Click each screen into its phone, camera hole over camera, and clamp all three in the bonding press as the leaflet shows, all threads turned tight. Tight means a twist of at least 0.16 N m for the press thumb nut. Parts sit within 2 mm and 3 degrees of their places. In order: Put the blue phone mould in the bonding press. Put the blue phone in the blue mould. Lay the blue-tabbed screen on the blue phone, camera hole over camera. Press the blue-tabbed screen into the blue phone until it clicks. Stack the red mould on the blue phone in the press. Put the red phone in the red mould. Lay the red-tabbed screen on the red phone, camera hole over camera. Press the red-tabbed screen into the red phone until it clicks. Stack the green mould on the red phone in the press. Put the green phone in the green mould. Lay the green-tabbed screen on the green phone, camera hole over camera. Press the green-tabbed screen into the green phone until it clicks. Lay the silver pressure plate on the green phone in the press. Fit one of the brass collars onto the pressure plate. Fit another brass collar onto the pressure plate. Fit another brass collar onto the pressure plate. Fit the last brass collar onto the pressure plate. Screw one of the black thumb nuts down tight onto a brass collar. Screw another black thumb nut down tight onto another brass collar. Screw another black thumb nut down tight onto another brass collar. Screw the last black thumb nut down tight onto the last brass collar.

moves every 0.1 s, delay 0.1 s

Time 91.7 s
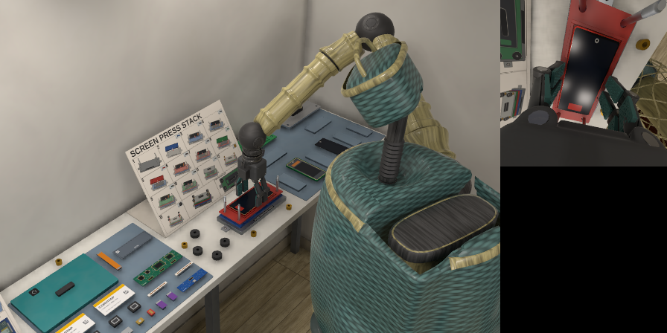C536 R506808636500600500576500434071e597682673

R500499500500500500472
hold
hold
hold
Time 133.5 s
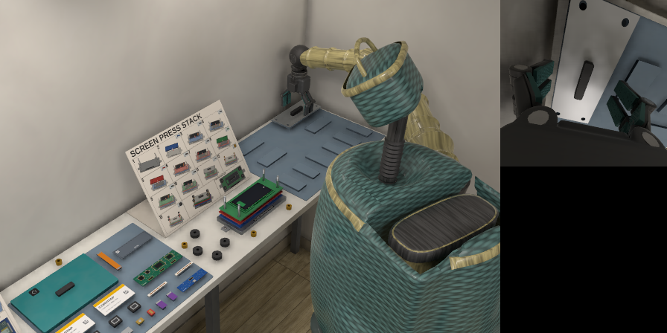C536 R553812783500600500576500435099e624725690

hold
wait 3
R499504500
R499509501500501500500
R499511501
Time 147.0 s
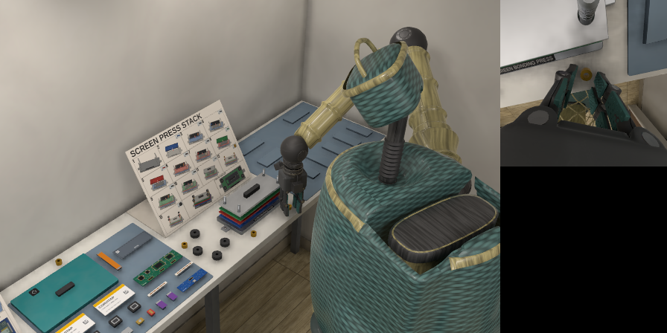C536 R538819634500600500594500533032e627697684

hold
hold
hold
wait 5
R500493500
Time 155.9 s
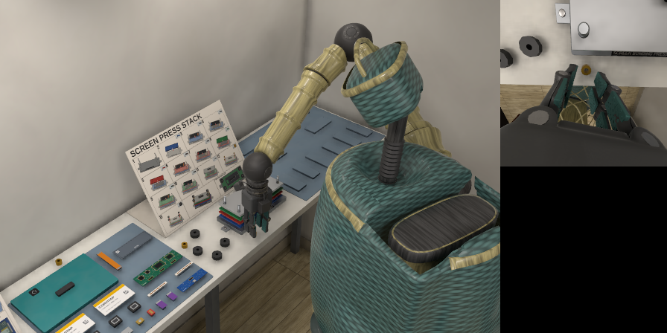C536 R509813601500600500583500556032e581691672

R500513500
R500510500
R500507500
hold
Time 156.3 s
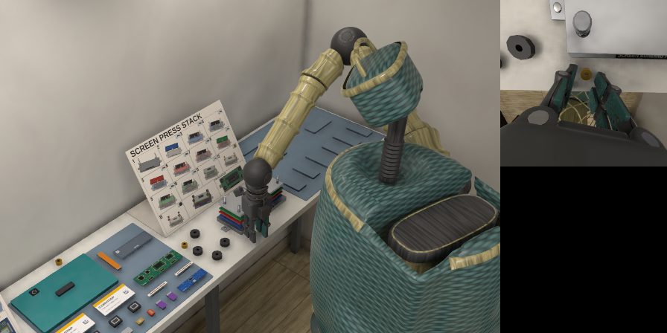C536 R509818601500600500583500556032e579693673

hold
R500499499500500500475
hold
R500500500
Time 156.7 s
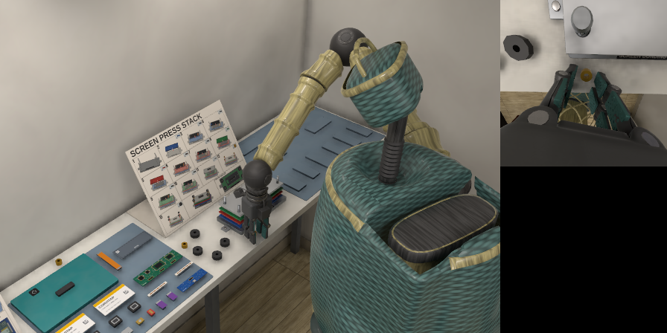C536 R509819601500600500583500556032e579693673

hold
hold
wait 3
R500495500
R501488501
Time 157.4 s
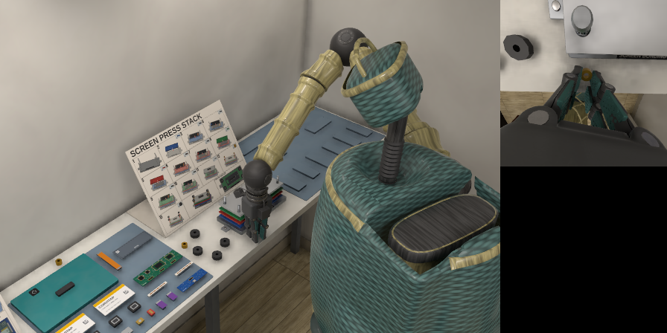C536 R509818601500600500583500556017e579693673

R505479506
R510474513
R517474523
R522476531e550490511
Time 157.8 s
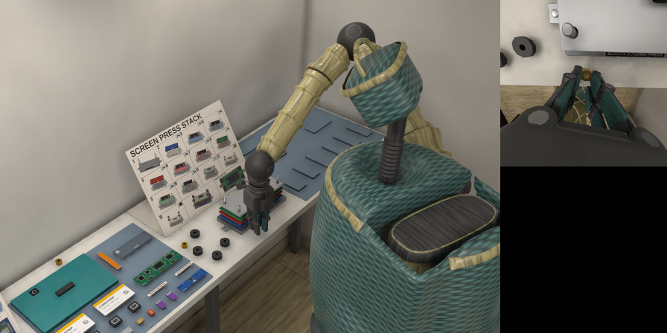C536 R511811604500600500583500556017e586688673

R525477536
R526478537
R525478537
R522478538
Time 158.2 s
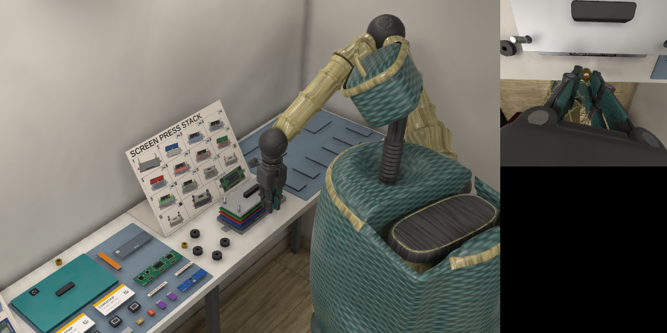C536 R522800619499600500583501556017e610684677

R516478540500500499500
R510479542
R504483537e528502501
R501489530e517504501
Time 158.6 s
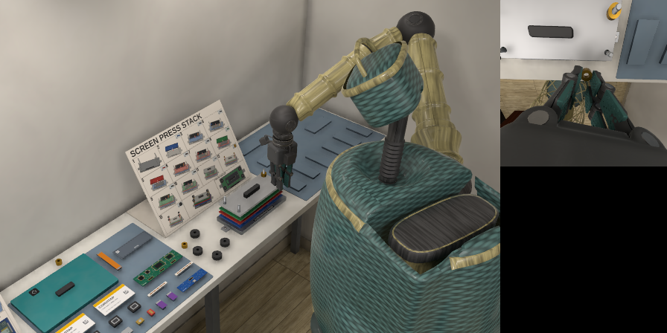C536 R530790638500600500583501556017e633683678

R499500520
R499509512
R499511505
R499507502
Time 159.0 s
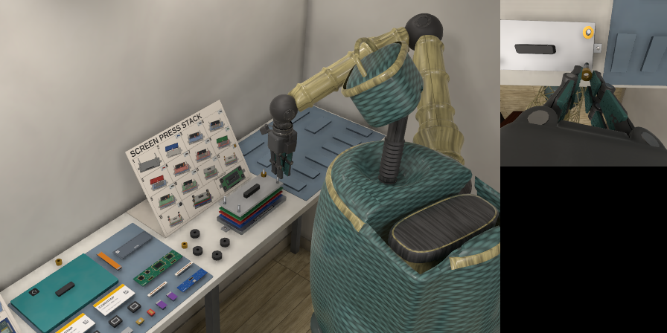C536 R530791646500600500583500556017e635685679

R500503500
hold
hold
hold
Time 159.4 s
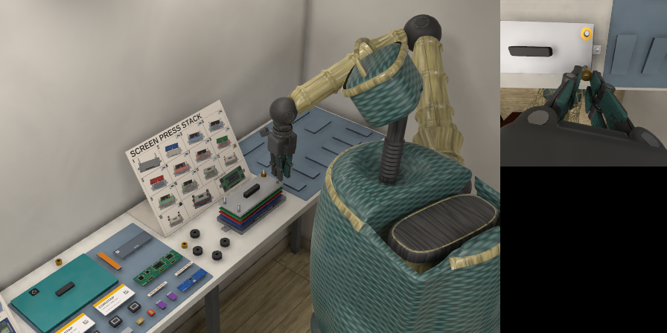C536 R530792646500600500583500556017e635685679

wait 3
R500502499
R499504499
R499504499
R500504500
R500504500
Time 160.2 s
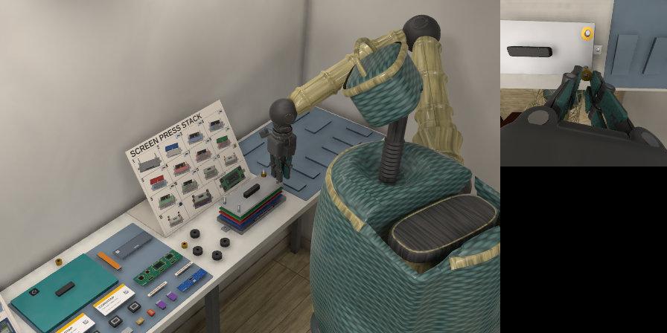C536 R529793646500600500583500556017e634686679

R500504499
hold
hold
hold
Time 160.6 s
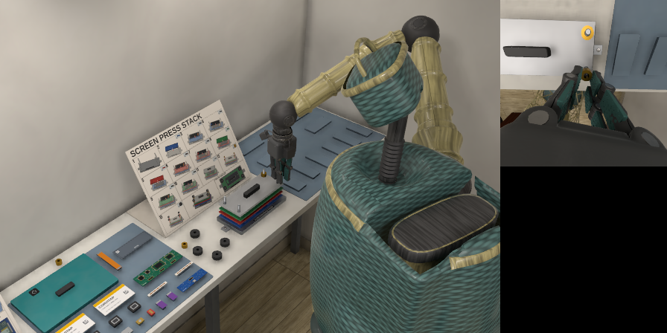C536 R529795646500600500583500556017e634686679

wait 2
R500504500
R500507500
R499510500
R499511500
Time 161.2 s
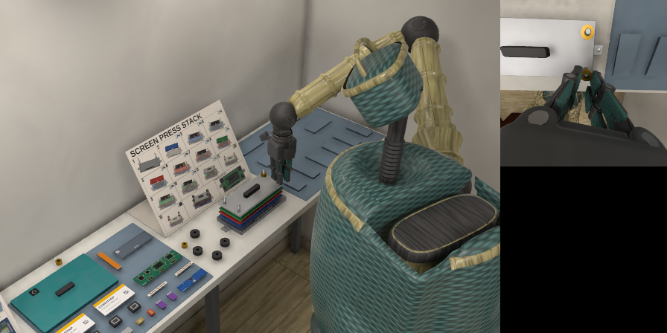C536 R529797646500600500583500556017e632688680

R500509500
R500505500
hold
R500500499500500500513
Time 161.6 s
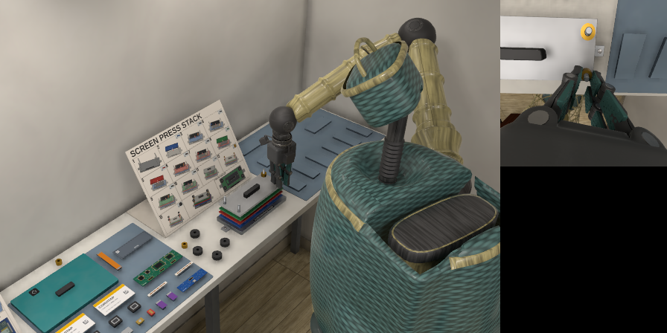C536 R529800646500600500583500556017e632689680

hold
R500500500
hold
hold
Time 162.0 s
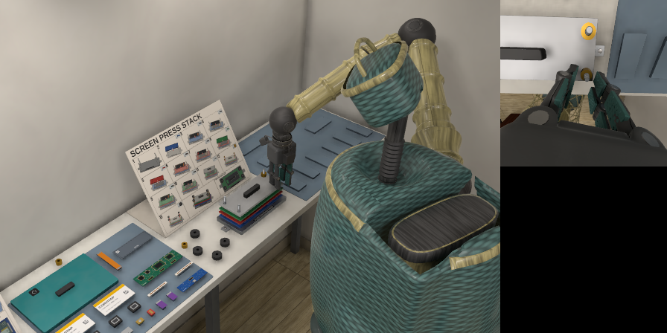C536 R529800646500600500583500556030e632689680

hold
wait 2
R500493499
R498485498500500500503
R493476495500499500500
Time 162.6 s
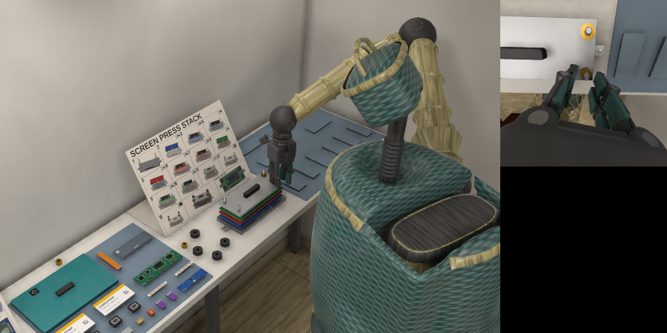C536 R529798646500600500583500556030e632688680

R487471491500498500500e493487494
R476475483500498500500e479489495
R466485476500497500500
R459494470500496500500
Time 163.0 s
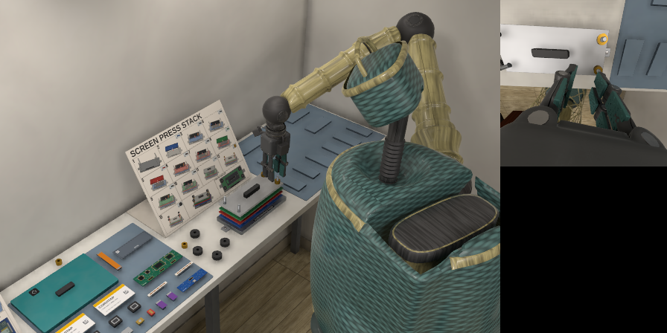C536 R522788641500600500581500558033e628683678

R455499467500496500500
R455501467500496500500
R455502467500495500500e445503490
R456502467500495500500
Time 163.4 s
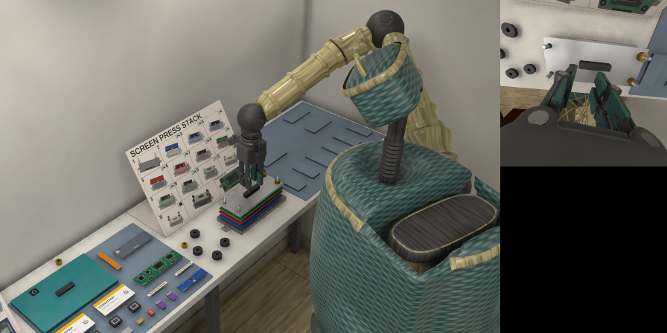C536 R503787627501600500577499563033e605680674

R455502467500496501500
R455502467500496501500
R455501467500495501500
R455501468500495501500
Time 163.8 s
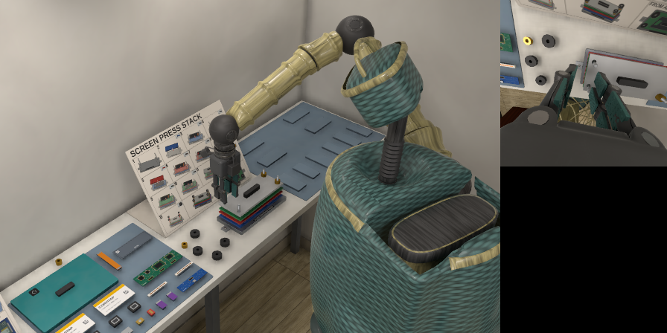C536 R481788611501600501572499569033e576682666

R455502468500496501500
R456504468499496501500
R457507469499496501500
R464515474500496501500
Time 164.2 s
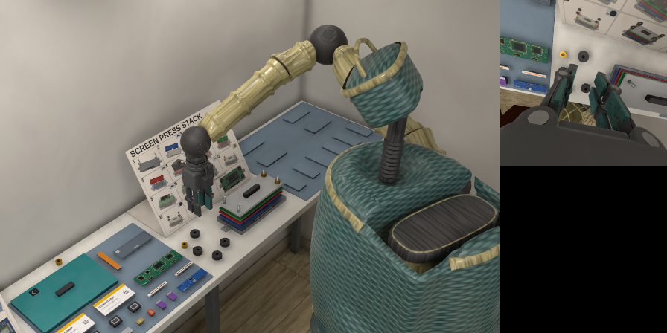C536 R464790598501600500568500573033e561685659

R473523481
R484530489500498501500
R492533495
R497534498
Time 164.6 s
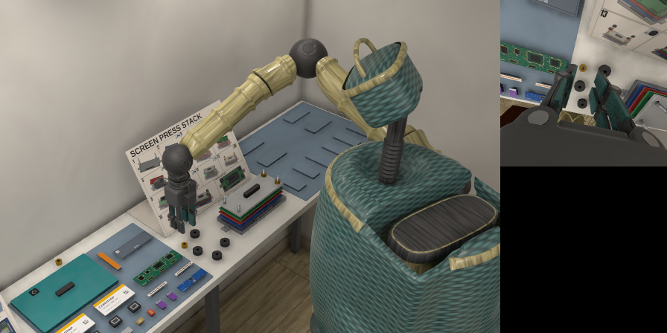C536 R453802591501600500565500576033e545695651

R499530501
R500521500
R501511501
R501504500
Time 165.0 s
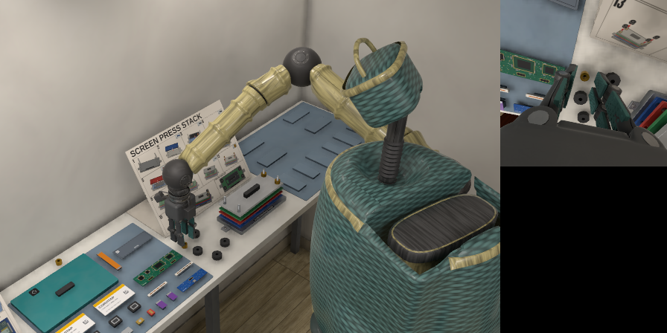C536 R453812591500600500565500576033e542700651

hold
R500500500
hold
hold
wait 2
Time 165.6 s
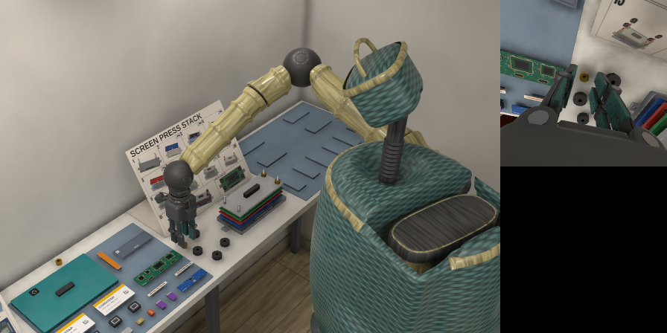C536 R453812591500600500565500576033e542700651

R500505500
R500510501
R501513501
R501513501
